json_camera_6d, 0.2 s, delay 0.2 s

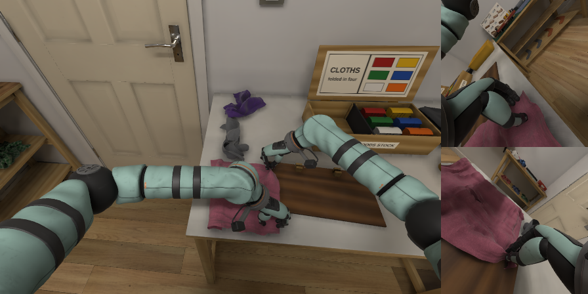R 160 64 677, 1 68 73, -95 -22 22, 0, tips 12 34 105, 18 42 106, 2 40 105. L 138 207 559, 2 68 73, -100 -2 5, 26, tips 13 -20 104, 18 -58 105, 4 -59 105. Base. Head 5 38. Camera 564, -1 -68 -73
{"right": {"position": [0.160, 0.064, 0.677], "rotation": [-0.312, 0.697, -0.646, -0.950, -0.219, 0.222], "gripper": 0.000, "thumb": [0.012, 0.034, 0.105], "index": [0.018, 0.042, 0.106], "middle": [0.002, 0.040, 0.105]}, "left": {"position": [0.138, 0.207, 0.559], "rotation": [-0.049, 0.732, -0.679, -0.999, -0.024, 0.046], "gripper": 0.026, "thumb": [0.013, -0.020, 0.104], "index": [0.018, -0.058, 0.105], "middle": [0.004, -0.059, 0.105]}, "base": [0.000, 0.000, 0.000], "head": [0.088, 0.664]}

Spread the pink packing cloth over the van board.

{"right": {"position": [0.159, 0.064, 0.677], "rotation": [-0.312, 0.697, -0.646, -0.950, -0.219, 0.223], "gripper": 0.000, "thumb": [0.016, 0.063, 0.090], "index": [0.015, 0.021, 0.095], "middle": [0.004, 0.033, 0.101]}, "left": {"position": [0.137, 0.209, 0.560], "rotation": [-0.049, 0.732, -0.679, -0.999, -0.024, 0.046], "gripper": 0.017, "thumb": [0.013, -0.024, 0.104], "index": [0.018, -0.054, 0.105], "middle": [0.004, -0.054, 0.105]}, "base": [0.000, 0.000, 0.000], "head": [0.088, 0.664]}
